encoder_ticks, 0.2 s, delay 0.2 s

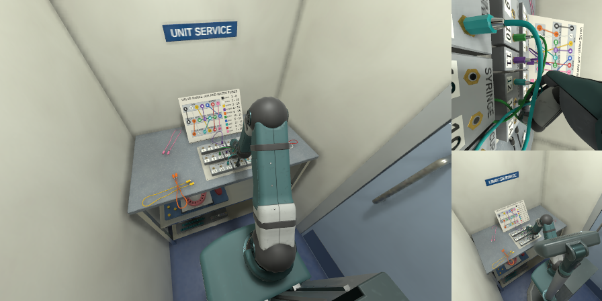R joints 14 37 120 -34 -53, 624 -156 52, 35 -58 -74, 90 44 8, 1, tips 16 35 107, 19 56 110, 6 45 63. Torso joints 639. Base. Head -19 47. Camera 15 147 740, 65 -22 -73, -32 -95 0
2204,2472,3413,1658,1448,1,16,35,107,19,56,110,6,45,63,639,0,0,2048,1835,2583

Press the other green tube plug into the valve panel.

2203,2477,3420,1635,1447,0,20,59,91,23,34,92,6,45,64,639,0,0,2048,1835,2583
